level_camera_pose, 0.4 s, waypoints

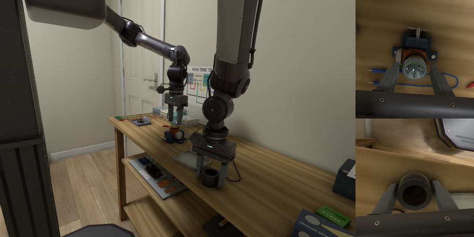R 108 300 452, -1 100 1, -79 -1 62, 60. L -3 225 769, 0 100 0, -63 0 78, 52. Base. Camera 1117, 1 27 96, 100 -4 0
R527575363499600501421499562060 L499556442500600500437500578052 B500500500

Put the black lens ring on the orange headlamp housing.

R527573363499600500419499559038 L499555442500600500437500578052
